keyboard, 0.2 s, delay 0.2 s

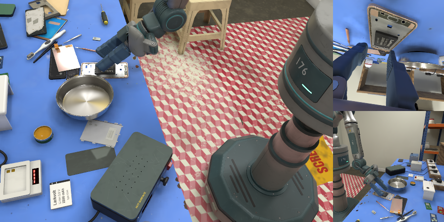R -131 604 651, -74 63 -21, 21 -8 -97, 51. Camera 643, 8 77 63, 100 -10 0

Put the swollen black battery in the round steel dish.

> f3 s2
